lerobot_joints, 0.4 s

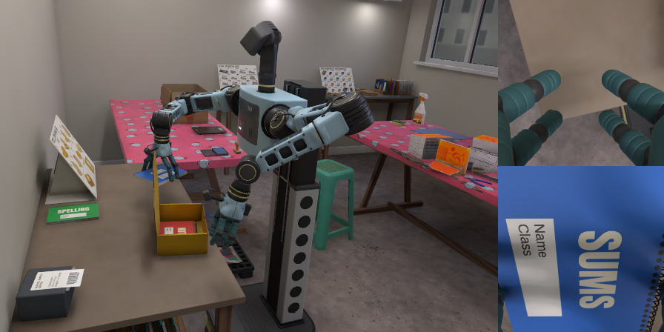R joints 68 55 -79 121 73 -91 115, 405 -186 132, 4 -2 -100, 63 -78 4, 112, tips 19 -71 128, 19 73 127, -19 73 127, -19 -71 128. L joints 32 119 -58 136 -93 39 -76, 341 393 151, 32 -8 -95, -24 -97 0, 30, tips 19 23 131, 19 -23 131, -19 -23 131, -19 23 131. Torso joints 693. Base. Camera 659 1337 729, -36 -87 -34, -93 36 6
{"right_j1.pos": 68.0, "right_j2.pos": 54.9, "right_j3.pos": -79.0, "right_j4.pos": 120.6, "right_j5.pos": 73.1, "right_j6.pos": -90.5, "right_j7.pos": 115.4, "right_grip.pos": 100, "right_thumb_x.pos": 18.7, "right_thumb_y.pos": -70.7, "right_thumb_z.pos": 127.7, "right_index_x.pos": 18.6, "right_index_y.pos": 73.0, "right_index_z.pos": 127.2, "right_middle_x.pos": -18.6, "right_middle_y.pos": 72.9, "right_middle_z.pos": 127.0, "right_ring_x.pos": -18.6, "right_ring_y.pos": -70.9, "right_ring_z.pos": 127.9, "left_j1.pos": 32.1, "left_j2.pos": 119.0, "left_j3.pos": -58.5, "left_j4.pos": 136.0, "left_j5.pos": -93.4, "left_j6.pos": 38.6, "left_j7.pos": -76.4, "left_grip.pos": 27, "left_thumb_x.pos": 18.9, "left_thumb_y.pos": 23.1, "left_thumb_z.pos": 131.0, "left_index_x.pos": 18.6, "left_index_y.pos": -23.0, "left_index_z.pos": 130.6, "left_middle_x.pos": -18.6, "left_middle_y.pos": -23.3, "left_middle_z.pos": 130.8, "left_ring_x.pos": -18.6, "left_ring_y.pos": 23.0, "left_ring_z.pos": 131.3, "t1.pos": 693.1, "forward.pos": 0.0, "left.pos": 0.0, "turn_left.pos": 0.0}

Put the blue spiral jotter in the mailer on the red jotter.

{"right_j1.pos": 70.8, "right_j2.pos": 39.5, "right_j3.pos": -83.7, "right_j4.pos": 124.7, "right_j5.pos": 71.0, "right_j6.pos": -94.1, "right_j7.pos": 103.6, "right_grip.pos": 100, "right_thumb_x.pos": 18.7, "right_thumb_y.pos": -38.7, "right_thumb_z.pos": 134.9, "right_index_x.pos": 18.6, "right_index_y.pos": 18.0, "right_index_z.pos": 133.2, "right_middle_x.pos": -18.6, "right_middle_y.pos": 19.9, "right_middle_z.pos": 133.0, "right_ring_x.pos": -18.6, "right_ring_y.pos": -21.9, "right_ring_z.pos": 133.9, "left_j1.pos": 32.1, "left_j2.pos": 118.8, "left_j3.pos": -58.4, "left_j4.pos": 135.9, "left_j5.pos": -93.3, "left_j6.pos": 38.7, "left_j7.pos": -76.5, "left_grip.pos": 27, "left_thumb_x.pos": 18.9, "left_thumb_y.pos": 23.7, "left_thumb_z.pos": 130.9, "left_index_x.pos": 18.6, "left_index_y.pos": -22.9, "left_index_z.pos": 130.5, "left_middle_x.pos": -18.6, "left_middle_y.pos": -23.7, "left_middle_z.pos": 130.8, "left_ring_x.pos": -18.6, "left_ring_y.pos": 23.0, "left_ring_z.pos": 131.3, "t1.pos": 692.9, "forward.pos": -0.1, "left.pos": 0.1, "turn_left.pos": 0.0}
